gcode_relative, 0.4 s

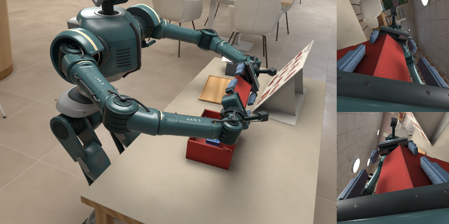R 563 -36 247, -9 100 0, 52 5 -85, 110. L 558 47 246, 10 -100 -1, -50 -5 86, 110. Base. Camera 709 -992 746, -33 79 -52, 90 42 7

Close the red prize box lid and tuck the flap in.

T1 G91 G1 X0.6 Y0.4 Z0.4 A0.2 B0.6 C0.1 S110.0
T2 G91 G1 X0.6 Y-0.6 Z0.3 A-0.1 B0.3 C0.0 S110.0
